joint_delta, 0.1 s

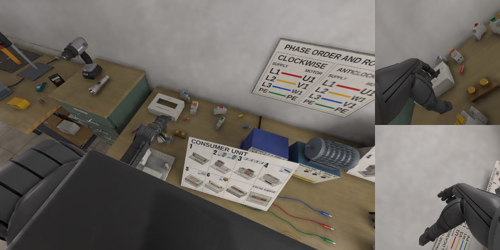R joints 3 75 46 132 56 -65 136, 438 -382 1524, 85 52 8, 53 -84 -14, 81, tips 13 -10 103, 18 89 104, 3 89 105, -11 90 102, -24 88 86. L joints -18 14 2 111 4 -38 11, 439 275 909, 31 4 -95, -95 -5 -31, 41, tips 13 -3 104, 13 -76 105, 5 -37 62, -8 -33 55, -18 -33 50. Torso joints 890. Base. Head 22 58. Camera 104 25 1547, 50 20 -84, 38 -93 0

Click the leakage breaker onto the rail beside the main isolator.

R499503495498497505503500 L503500499496501499500499t500500500i500500500m500500500r500500499l500500500 B536501501 E499500
